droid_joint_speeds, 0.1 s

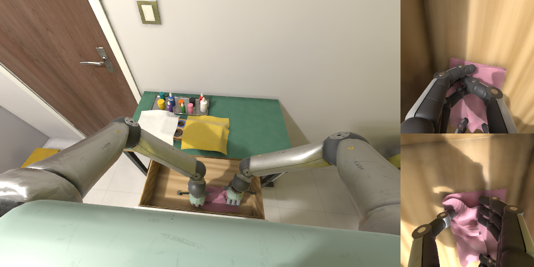R joints 62 27 -126 99 -44 -30 -23, 315 -144 637, -1 0 -100, -100 1 1, 46, tips 0 -32 144, 23 30 146, 0 31 146, -23 28 146. L joints 60 9 -125 94 -51 -31 -8, 282 31 639, -1 -1 -100, 100 -1 -1, 0, tips 0 -3 140, 23 6 141, 0 -16 149, -23 7 141. Torso joints 777. Base. Head 5 56. Camera 125 6 1492, 56 5 -83, 9 -100 0

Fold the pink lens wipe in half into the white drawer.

[0.00, 0.03, -0.01, 0.02, 0.02, -0.01, -0.02, 0.54, 0.000, 0.012, 0.011, 0.000, 0.000, 0.000, 0.000, -0.010, 0.010, 0.000, -0.009, 0.010, 0.00, 0.00, 0.00, 0.00, 0.00, 0.00, 0.00, 1.00, 0.000, 0.000, 0.000, 0.000, 0.000, 0.000, 0.000, 0.000, 0.000, 0.000, 0.000, 0.000, 0.000, 0.000, 0.000, 0.00, 0.00, 0.00]
